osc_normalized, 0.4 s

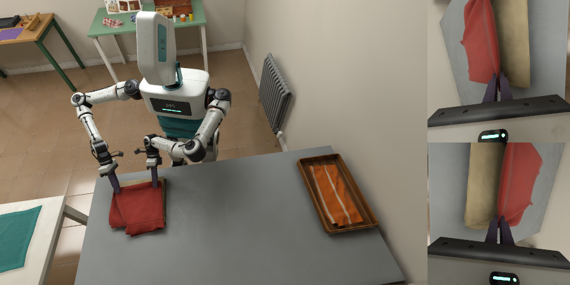R 501 -266 70, 54 31 -78, 73 28 62, 7. L 428 -72 70, 62 10 -78, -73 -28 -62, 8. Base. Camera 817 391 1143, -56 -15 -82, -21 98 -4

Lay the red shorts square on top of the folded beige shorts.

[-0.049, -0.018, -0.011, 0.000, 0.000, 0.000, 0.99, -0.046, -0.016, -0.013, 0.000, 0.000, 0.000, 0.93, 0.000, 0.000, 0.000]
